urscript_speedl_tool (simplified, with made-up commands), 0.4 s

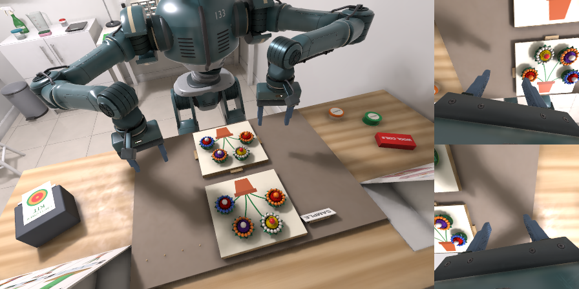R -225 442 353, 0 100 0, -92 0 -40, 70. L 136 430 480, -1 100 0, -100 -1 7, 69. Base. Camera 568, -6 74 67, 100 9 0

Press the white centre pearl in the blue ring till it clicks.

right: speedl(in_tool([0.000, 0.000, 0.000, 0.00, 0.00, 0.00]), a=5)
right: rq_move(93)
left: speedl(in_tool([-0.008, -0.181, 0.024, 0.01, -0.01, -0.30]), a=5)
left: rq_move(94)
set_base([0.000, 0.000, 0.000])
